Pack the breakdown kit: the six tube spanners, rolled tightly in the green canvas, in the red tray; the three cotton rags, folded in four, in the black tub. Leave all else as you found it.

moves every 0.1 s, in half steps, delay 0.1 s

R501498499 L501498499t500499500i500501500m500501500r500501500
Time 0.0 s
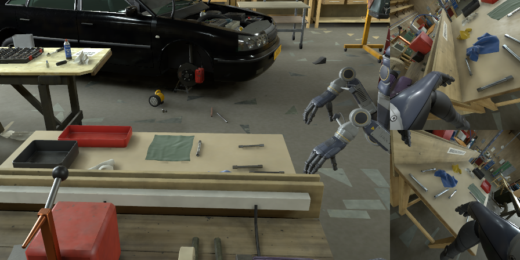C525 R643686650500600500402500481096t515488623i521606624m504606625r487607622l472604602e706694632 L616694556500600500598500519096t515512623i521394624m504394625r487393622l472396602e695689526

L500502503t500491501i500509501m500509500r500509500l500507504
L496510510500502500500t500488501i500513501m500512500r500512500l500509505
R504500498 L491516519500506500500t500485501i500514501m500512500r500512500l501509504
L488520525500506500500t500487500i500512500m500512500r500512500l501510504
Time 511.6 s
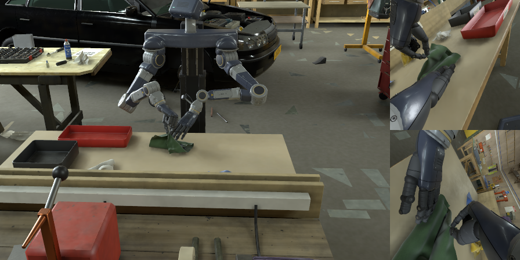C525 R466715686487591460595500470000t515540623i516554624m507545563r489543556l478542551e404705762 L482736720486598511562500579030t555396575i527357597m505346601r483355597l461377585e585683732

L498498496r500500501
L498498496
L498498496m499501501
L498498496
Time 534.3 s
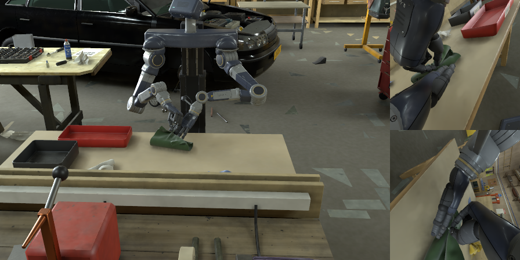C525 R471719703484585449595500470000t515540623i516554624m507545563r489543556l478542551e412716783 L482737719486599510562501578029t555396575i527357597m504347603r482355597l461377585e584684732

Lm500504504
Lm500500499r499500500
Lm500496495
hold
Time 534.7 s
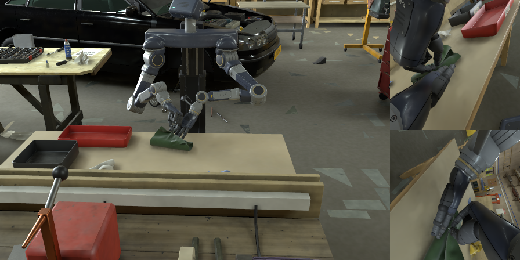C525 R471719703484585449595500470000t515540623i516554624m507545563r489543556l478542551e412716783 L482737719486599510562501578027t555396575i527357597m504352608r482355597l461377585e584684732

hold
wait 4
Lr499500501
hold
hold
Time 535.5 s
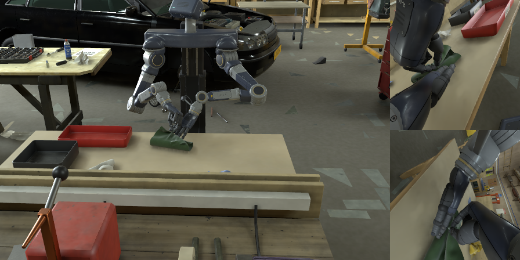C525 R471719703484585449595500470000t515540623i516554624m507545563r489543556l478542551e412716783 L482737719486599510562500579028t555396575i527357597m504350606r482355597l461377585e584684732

Lr499499498
Lr498498497
hold
Lm500496495r499500499
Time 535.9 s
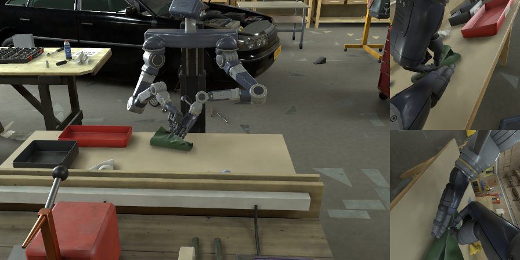C525 R471719703484585449595500470000t515540623i516554624m507545563r489543556l478542551e412716783 L482737719486599510562500578028t555396575i527357597m504350606r482356599l461377585e584684732

Lm500496494r499500499
Lm500496494r499498497
Lm499496493r499498497
Lm499495492r499498496
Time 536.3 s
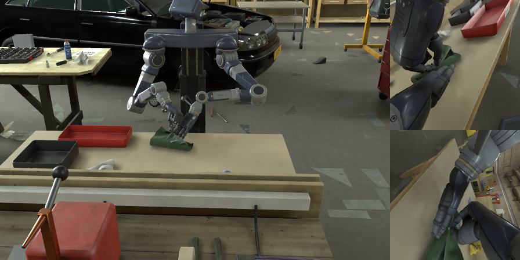C525 R471719703484585449595500470000t515540623i516554624m507545563r489543556l478542551e412716783 L482737719486599511562500578028t555396575i527357597m505350606r482358601l461377585e584684732

Lm499495492r499498495
Lm499495492r500497494
Lm499497493r500495491
Lm499499496r500496494
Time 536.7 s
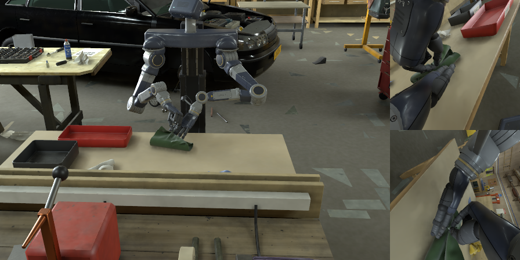C525 R471719703484585449595500470000t515540623i516554624m507545563r489543556l478542551e412716783 L482738719486598511562500578029t555396575i527357597m505347601r482356597l461377585e584684732

Lm498498496r500499499
hold
Lr500501502
Lm499498498r500500501
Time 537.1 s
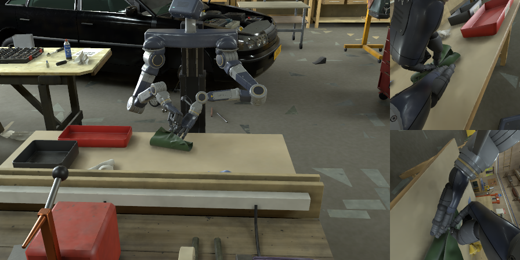C525 R471719703484585449595500470000t515540623i516554624m507545563r489543556l478542551e412716783 L482738719487598511562500578029t555396575i527357597m504347599r482355595l461377585e584684732

Lr500502503
Lm499498499r500501502
Lr500500501
Lm499498499
hold
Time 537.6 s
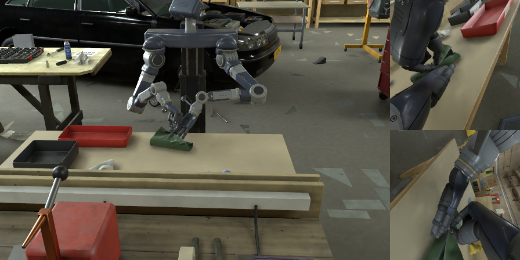C525 R471719703484585449595500470000t515540623i516554624m507545563r489543556l478542551e412716783 L482738719487598511562500578029t555396575i527357597m504347601r483356598l461377585e584684732

Lm499499500
Lm499500501
Lm498499499r500499499
Lm498499500
hold
Lm498498498
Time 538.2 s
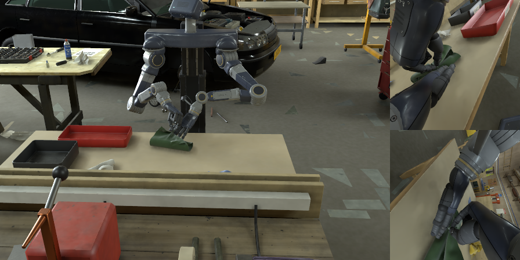C525 R471719703484585450595500470000t515540623i516554624m507545563r489543556l478542551e412716783 L482738719486598511562500578029t555396575i527357597m504347603r483355598l461377585e584684732

Lm498499498
hold
R500500503 L501500501m499498498
R500502503499500501500 L503500506
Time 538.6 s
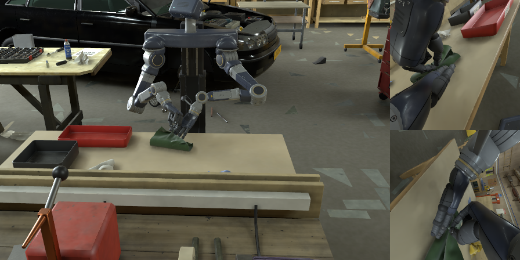C525 R471719703484585450595500470000t515540623i516554624m507545563r489543556l478542551e412716783 L482738719486599511562500578029t555396575i527357597m504347602r483355597l461377585e584684732

R502504504 L505500510
R502506504 L508498512m499498497
R502506504497500500500 L509498514m500499498
R500508506 L508500515m501500500e507496501
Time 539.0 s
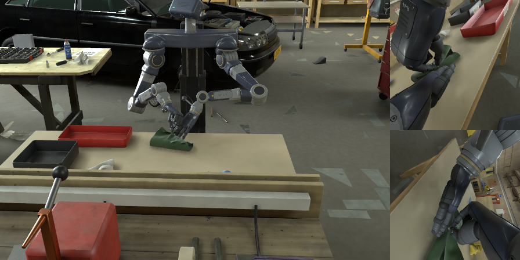C525 R472721703484584448595500470000t515540623i516554624m507545563r489543556l478542551e413717785 L483737721486598511562500579030t555396575i527357597m503344599r483355597l461377585e586684733

R500506506 L508500515m501502503
R502508504 L509500514
R502508504 L509500514m500501501
R499506504 L509498514m500501500
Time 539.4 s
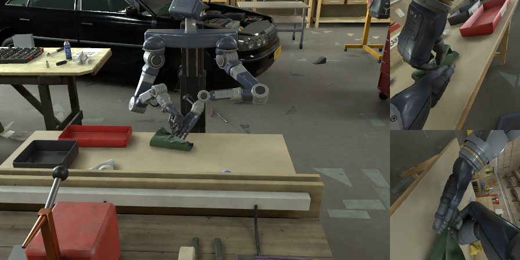C525 R472723704484584448595500470000t515540623i516554624m507545563r489543556l478542551e414718788 L485738724486598511562500579029t555396575i527357597m504346602r483355597l461377585e587684734

R499506504 L510498512
R502506504 L510498512m500501500
R500506503499500501500 L510498512m500501500
R500506503 L512498514501500499500m500497496
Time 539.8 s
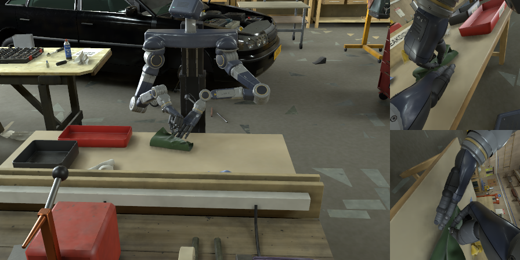C525 R472724704484584448595500470000t515540623i516554624m507545563r489543556l478542551e415718789 L487737726486598511562500579027t555396575i527357597m504351608r483355597l461377585e590684736

R500506503 L510498512
R502506504 L510498512
R500504503 L512498511
R500504503 L512498511
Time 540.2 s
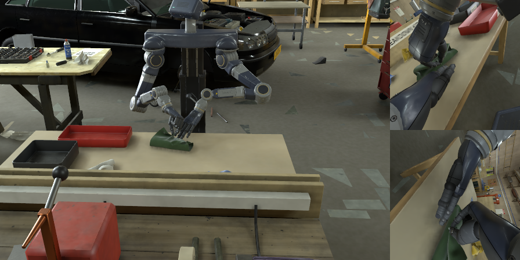C525 R472725704483584448595500470000t515540623i516554624m507545563r489543556l478542551e415718790 L490737729487598511562499579028t555396575i527357597m504350606r483355597l461377585e592683738

R500506503 L512498511
R500506503 L512498511
R500504503 L513498509
R500504503 L513496509
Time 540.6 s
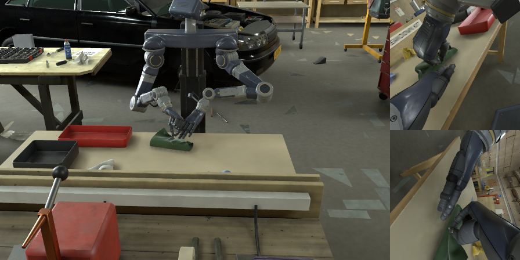C525 R472727704483584448595500470000t515540623i516554624m507545563r489543556l478542551e415718791 L492737731487598511562499579028t555396575i527357597m504350606r483355597l461377585e594683740

R500506503 L513496509
R499506501 L512498508
R499504501 L512498508
R499504501 L514496508
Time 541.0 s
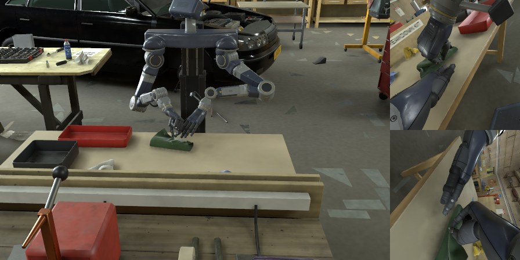C525 R472728704483584448595500470000t515540623i516554624m507545563r489543556l478542551e414718792 L495736732487598511562499579028t555396575i527357597m504350606r483355597l461377585e597681742

R500506503 L513496509
R500504503 L512496508
R500502503 L510498507
R499502501 L506498505
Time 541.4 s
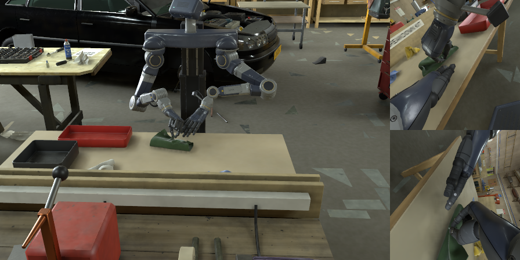C525 R472729704483584448595500470000t515540623i516554624m507545563r489543556l478542551e414718792 L498736733487598511562499579028t555396575i527357597m504350606r483355597l461377585e600680744

R500502500 L504498504
hold
hold
hold
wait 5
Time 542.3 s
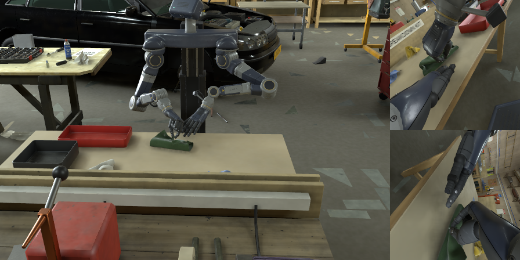C525 R472729704483584448595500470000t515540623i516554624m507545563r489543556l478542551e414718792 L498736734487598511562499579028t555396575i527357597m504350606r483355597l461377585e600680744

hold
hold
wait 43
R500494503 L497502503499500501500
R499488501501500499500 L494504503496500502500
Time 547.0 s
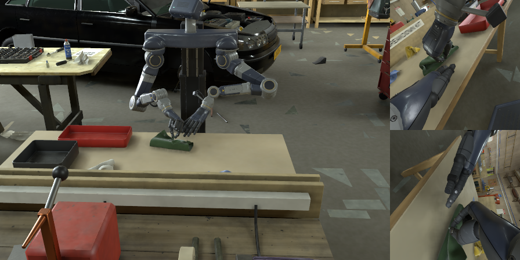C525 R472729704483584448595500470000t515540623i516554624m507545563r489543556l478542551e414718792 L498736734487598511562500579028t555396575i527357597m504350606r483355597l461377585e600680745

R499484501503498497500 L493504502496500502500
R499482501504498498500 L493504502496500502500e493508499
R497480500503500500500 L490506502496500502500e493510499
R499480499503500500500 L490506502496500502500e492514503
